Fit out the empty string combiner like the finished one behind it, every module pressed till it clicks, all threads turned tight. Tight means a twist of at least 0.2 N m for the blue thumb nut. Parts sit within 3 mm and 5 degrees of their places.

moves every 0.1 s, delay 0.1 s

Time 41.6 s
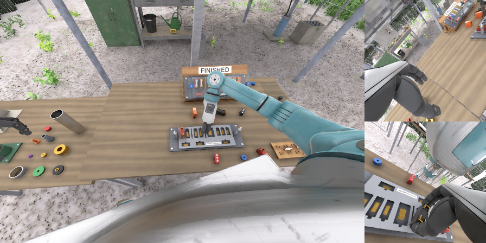C557 R529629326500600500475500403048t515514624i521577625m504578625e585580307 L379581283500600501479501402066t515494624i521412625m504413625e373530188 E482557

R480509495500481500500t503534491i499478494m500489497e475489515
R491510498500492500500e488495506
Rt503535490i499476494m500488497
hold
hold
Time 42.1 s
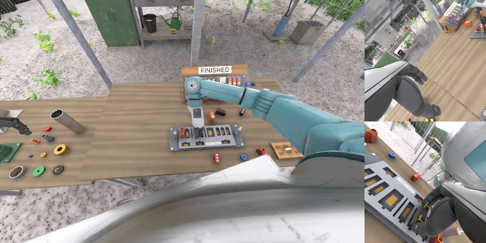C557 R519633324500600500507500400047t515515624i521577625m504578625e573575314 L379581283500600501479501402066t515494624i521412625m504413625e373530188 E482557

R500500500500500500500
hold
R500501500499500499500
R500502499
R500503499500500499500
R500505500500500499500
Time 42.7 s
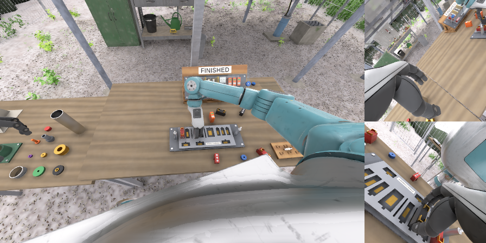C557 R520634324501600499506499400047t515515624i522577625m504578625e573575314 L379581283500600501479501402066t515494624i521412625m504413625e373530188 E482557

R500506500
R500506500
hold
hold
hold
R500505499t505542487i499472492m500486496
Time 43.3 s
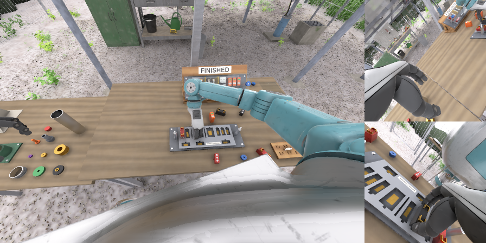C557 R520636324502600499506499400047t515514624i522577625m504578625e572576314 L379581283500600501479501402066t515494624i521412625m504413625e373530188 E482557

R500508499t505544486i499471492m500485496
R500510499t505544485
R500513500
R500515500t504543486
R500516499
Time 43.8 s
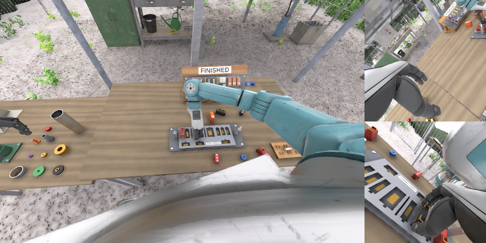C557 R519637325502600500507500400047t516515624i522577625m504577625e571576314 L379581283500600501479501402066t515494624i521412625m504413625e373530188 E482557

R501514499
Rt503541487i498472492
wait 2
R500507500t501522496i500486498m500493499
R500501500t500501500i501500500m500500501
R500501500t500499500i501501500m500501500
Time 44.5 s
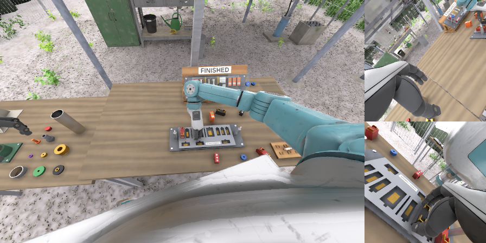C557 R519638324502600500507500400047t516514624i521577625m504577625e571577314 L379581283500600501479501402066t515494624i521412625m504413625e373530188 E482557

R500500500t500499500i500501500m500501500
R500494500t500499500i500501500m500502500
R502486501500503500500t500498500i500502500m500503500
R509476507500514500500t500493500i500509500m500508500
R517470515500527500500t500489500i500514500m500513500
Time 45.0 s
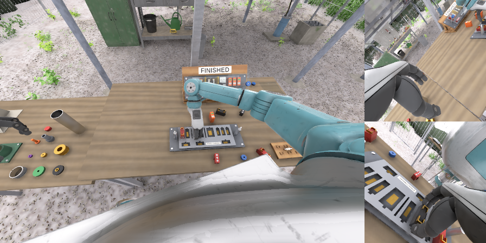C557 R520635324502600499505499400054t516511624i522580625m504580625e573576314 L379581283500600501479501402066t515494624i521412625m504413625e373530188 E482557

R525475523500539501500i499510500m500510500
R530485527500546501500t500495500m500505500e546488487
R533493529500549500500t500499500e546488483
R533496530500549500500
R533499530500550501500
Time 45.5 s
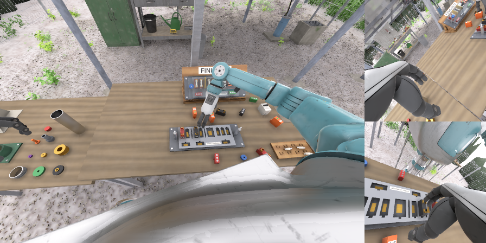C557 R533624336501600499439500421076t515501624i521592625m504592625e593570309 L379581283500600501479501402066t515494624i521412625m504413625e373530188 E482557

R533501529501550500500
R533504529501549500500
R532506529501548500500
R528510525500542500500
R522512520501534500500e514491488
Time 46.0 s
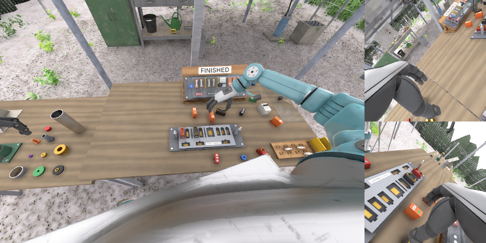C557 R550625352500600499400500500076t515501624i521592625m504592625e611564297 L379581283500600501479501402066t515494624i521412625m504413625e373530188 E482557

R514514513501523500500
R508514507501514500500
R503510503500506500500
hold
hold
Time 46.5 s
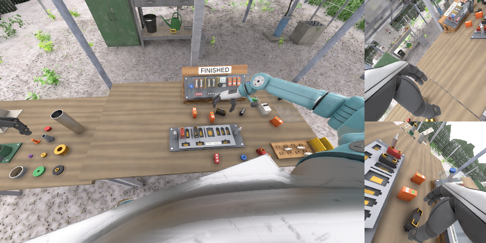C557 R557631358499600500407499538076t515501624i521592625m504592625e615563293 L379581283500600501479501402066t515494624i521412625m504413625e373530188 E482557

hold
R500507500t500507500i500494500m500495500
R500514500501500499500t500512500i500488500m500489500
R500518500t500513500i500488500m500488500
R500516500t500512500i500488500m500488500
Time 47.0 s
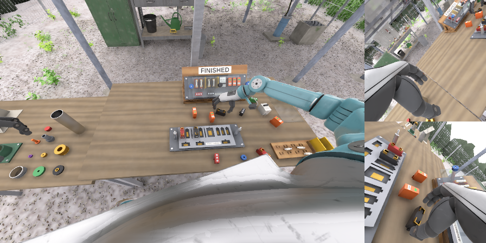C557 R557635358500600500407500537059t516509624i521583625m504585626e614564293 L379581283500600501479501402066t515494624i521412625m504413625e373530188 E482557

R500512499t500502500i500498500m500499500
R500507499t500506500i500497500m500500499
Rt500509499i500495499m500499499
R500502500t500510499i500494499m500497499
Rt501510499i500493499m500496500
Rt501511499i500492500
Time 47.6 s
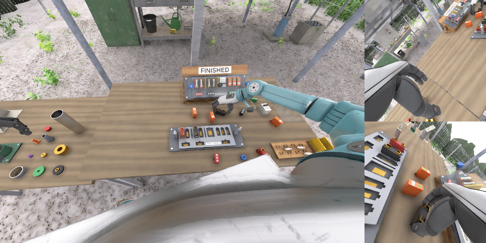C557 R557639358500600501407500537049t515514624i521579625m504579625e613567293 L379581283500600501479501402066t515494624i521412625m504413625e373530188 E482557

Rt501512499i500491500m500496500
Rt501514498i500491499m500496499
R501500500
R500495500500499500500t501516498i500490498m500495499
R499486499500497500500
R497471497500491500500t501518497i500488498
R494460493500483500500
R486458485500471500500t502520497i499487498m500494499
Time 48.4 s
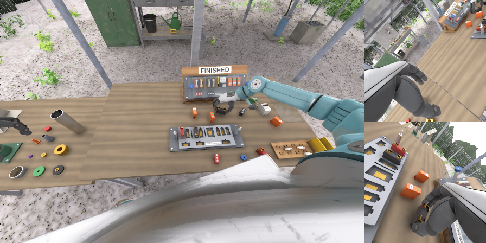C557 R557633357500600500405500532049t515515624i521578625m504579625e614565293 L379581283500600501479501402066t515494624i521412625m504413625e373530188 E482557

R479463478499460500500t502521496i499486498m500493499
R474474473499455500500
R473484472499454500500t502523496i500485498e477505522
R474493471500453500500t502524495i500484497m501492498e473507523
R473498472500453500500e469509523
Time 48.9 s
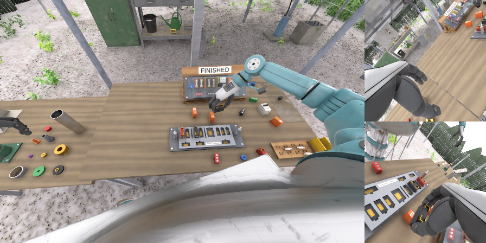C557 R546617346500600500407500464048t516515624i521578625m504579625e608563301 L379581283500600501479501402066t515494624i521412625m504413625e373530188 E482557

R473503471499453500500t502526495i499482497
R473506472499453499500t502527494m500491498
R474513472500454499500
R475520473500456500500t502529493i500481496e463509515
R481528479499464500500e469505512
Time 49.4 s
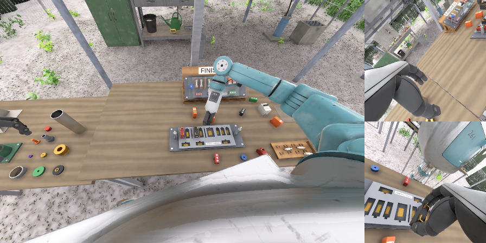C557 R532619331500600501466501406048t516515624i520578625m504579625e591569311 L379581283500600501479501402066t515494624i521412625m504413625e373530188 E482557

R488533487499475500500t502531493i500479496m500490498e475507506
R494527493500486500500t502532492
R498517497t502533491i499478495m500489497
R500508499
R501503500500500500500t503535490i499477494
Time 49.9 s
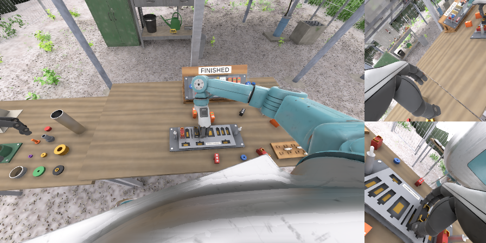C557 R526633324500600500507500400048t515515624i521578625m504579625e579573314 L379581283500600501479501402066t515494624i521412625m504413625e373530188 E482557

hold
hold
hold
hold
R500500502500500501500
hold
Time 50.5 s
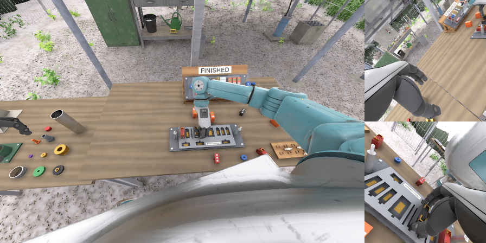C557 R527634324500600500507500400047t516516624i520578625m504579625e579573314 L379581283500600501479501402066t515494624i521412625m504413625e373530188 E482557

R500501502
R500502501
R500503500500499500500
R500503499
R500504500
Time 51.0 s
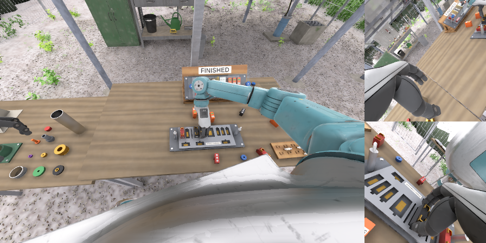C557 R527635325499600500508500400047t516516624i520578625m504579625e579573314 L379581283500600501479501402066t515494624i521412625m504413625e373530188 E482557

R500505500
hold
hold
hold
R500504500t505547481i500467490m501483495
R500507500t505549480i500466489
